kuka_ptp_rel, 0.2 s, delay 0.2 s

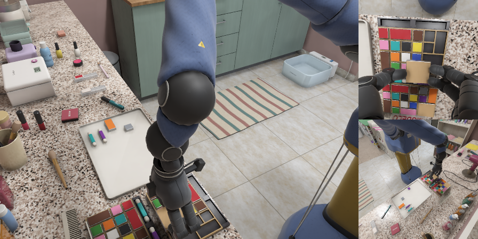R joints -48 141 35 110 -59 22 75, 715 -352 52, -4 -4 -100, 24 97 -5, 47, tips 0 -36 160, 15 33 160, -15 33 160. Torso joints 537. Base. Camera 967 -55 667, -53 -56 -64, -73 68 0

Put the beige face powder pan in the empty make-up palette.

PTP_REL {A1 -0.66, A2 0.51, A3 0.34, A4 0.23, A5 0.44, A6 -0.45, A7 0.93}
GRIP(31.9)
